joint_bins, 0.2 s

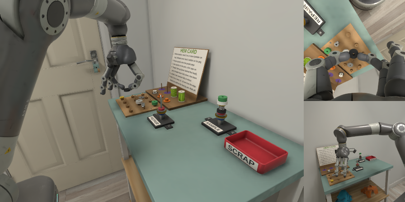R joints 20 29 78 87 -62 106 -112, 480 292 97, 0 -1 -100, -72 70 -1, 18, tips 0 -24 159, 30 96 176, 0 18 161, -30 96 176. Torso joints 488. Base. Camera 293 -341 300, 40 84 -38, 89 -46 -8

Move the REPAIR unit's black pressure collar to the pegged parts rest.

125 134 126 144 131 106 147 6 128 128 128 128 128 128 128 128 128 128 128 128 128 128 128 128
